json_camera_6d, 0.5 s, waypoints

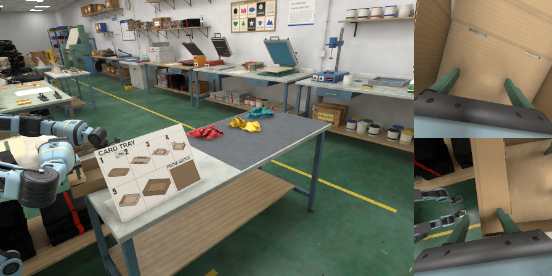R -624 190 1143, -14 76 63, 79 -30 54, 62. L -499 166 1342, 20 84 50, 64 28 -72, 100. Base. Camera 1474, -5 -92 -40
{"right": {"position": [-0.624, 0.190, 1.143], "rotation": [-0.601, -0.575, 0.556, 0.787, -0.301, 0.539], "gripper": 0.062}, "left": {"position": [-0.499, 0.166, 1.342], "rotation": [0.745, -0.462, 0.481, 0.637, 0.276, -0.720], "gripper": 0.100}, "base": [0.000, 0.000, 0.000]}

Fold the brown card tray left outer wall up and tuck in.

{"right": {"position": [-0.636, 0.168, 1.161], "rotation": [-0.523, -0.603, 0.602, 0.842, -0.257, 0.474], "gripper": 0.053}, "left": {"position": [-0.500, 0.180, 1.344], "rotation": [0.741, -0.447, 0.502, 0.645, 0.264, -0.717], "gripper": 0.100}, "base": [0.000, 0.000, 0.000]}
